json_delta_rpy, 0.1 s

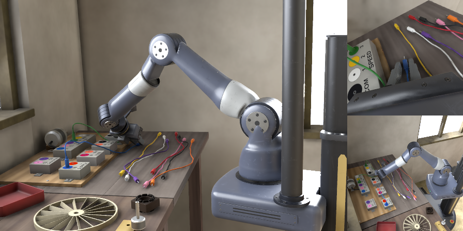R 616 -174 20, 1 -79 -61, -100 -2 1, 21. Base. Camera -314 1203 458, 48 -86 -20, -88 -48 -4

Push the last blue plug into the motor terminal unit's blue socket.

{"arm": {"position": {"x": -0.5, "y": -0.2, "z": -1.0}}}
